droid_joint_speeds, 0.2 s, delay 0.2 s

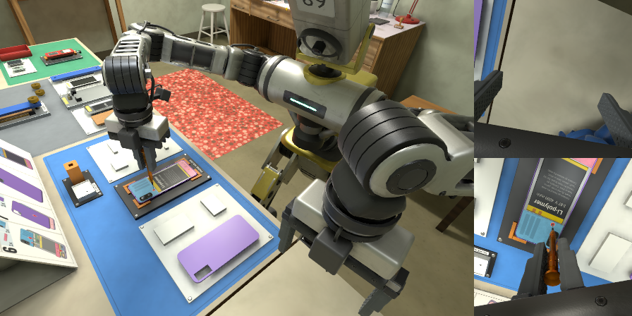R joints 109 38 -93 93 -74 98 -153, 458 -165 99, 0 0 -100, -48 88 0, 13. L joints 133 44 -114 88 -60 99 -141, 450 250 177, 0 0 -100, 0 100 0, 110. Torso joints 232. Base. Camera 661 275 523, -56 -49 -66, -68 73 4

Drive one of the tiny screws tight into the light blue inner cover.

[0.07, 0.00, -0.14, 0.02, 0.05, -0.10, -0.02, 1.00, 0.00, 0.00, 0.00, 0.00, 0.00, -0.01, 0.00, 0.00, 0.003, 0.000, 0.000, 0.00]
